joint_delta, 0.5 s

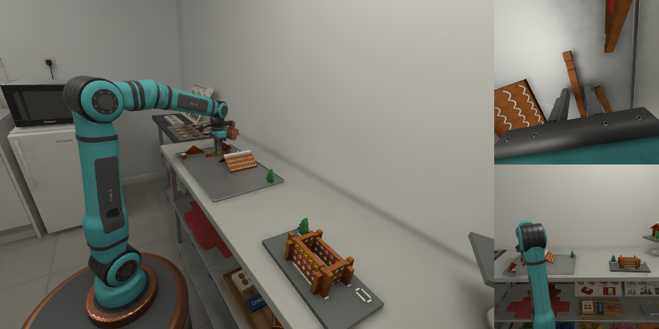R joints -5 1 104 0 74 24, 657 50 27, 0 0 -100, 33 94 0, 28. Camera -132 -738 473, 73 54 -42, 62 -79 5

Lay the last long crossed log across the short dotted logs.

R500501499500500500488
